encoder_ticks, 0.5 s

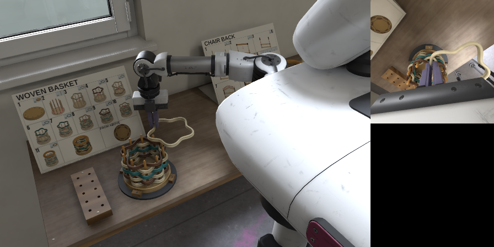R joints 37 103 -89 93 -76 91 -96, 769 98 179, -1 -1 -100, -47 -88 1, 5. Torso joints 609. Base. Camera -59 389 813, 72 -36 -59, -47 -88 -5
2464,3224,1033,3102,1178,3081,960,5,609,0,0,2048

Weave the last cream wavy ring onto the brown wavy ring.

2305,3214,1016,3020,1166,3079,958,0,609,0,0,2048
